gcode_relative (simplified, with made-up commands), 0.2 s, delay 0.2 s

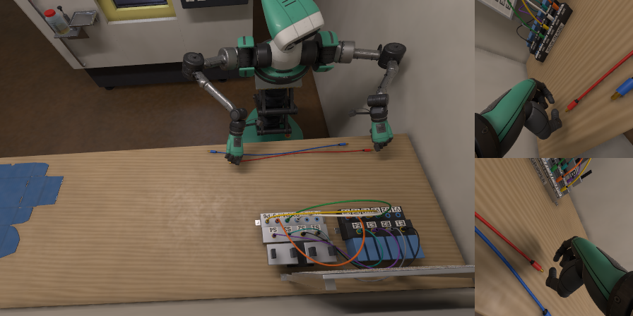R 603 -292 56, 4 -34 -94, 99 12 0, 5, tips 18 32 106, 18 62 108, 7 43 74, -10 40 66, -21 39 60. L 571 376 57, 2 34 -94, -100 4 0, 5, tips 18 -33 106, 18 -61 107, 6 -43 74, -10 -40 66, -21 -39 60. Base. Camera 1077 -245 1003, -45 -3 -89, 4 100 -5

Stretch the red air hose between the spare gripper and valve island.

T1 G91 G1 X-1.7 Y9.8 Z-5.6 A-7.6 B-0.8 C0.0 S5.2
T2 G91 G1 X1.8 Y-11.9 Z-6.5 A7.5 B0.1 C0.3 S4.8
